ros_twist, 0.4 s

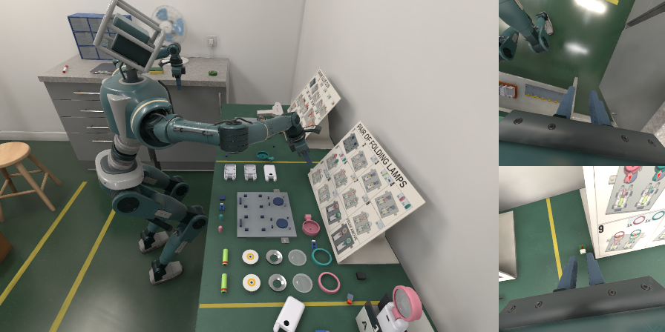R 575 -465 64, 43 -25 -87, -50 -87 0, 19. L 330 409 122, 0 0 -100, 43 90 0, 27. Base. Camera -121 -1072 695, 44 66 -61, 85 -52 4

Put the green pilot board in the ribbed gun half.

right_twist: {linear: {x: 0.041, y: -0.026, z: -0.084}, angular: {x: 0.00, y: 0.00, z: 0.00}}
right_gripper: {position: 0.019}
left_twist: {linear: {x: 0.000, y: 0.000, z: 0.000}, angular: {x: 0.00, y: 0.00, z: 0.00}}
left_gripper: {position: 0.027}
cmd_vel: {linear: {x: 0.000, y: 0.000}, angular: {z: 0.000}}
